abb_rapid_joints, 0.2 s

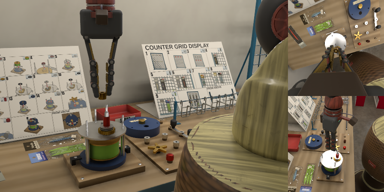R joints 16 -5 32 114 0 39 40, 427 -116 211, 0 -1 -100, -83 -56 0, 16. Torso joints 269. Camera 84 472 385, 36 -89 -28, -93 -38 2
MoveAbsJ [16.4,-5.3,31.9,114.3,-0.4,38.8,39.9], vmax, fine, tool0;
g_MoveTo 15.6;
Set_torso [268.7];

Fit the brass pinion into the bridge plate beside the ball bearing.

MoveAbsJ [16.4,-3.6,33.7,114.1,0.3,35.4,39.0], vmax, fine, tool0;
g_MoveTo 8.9;
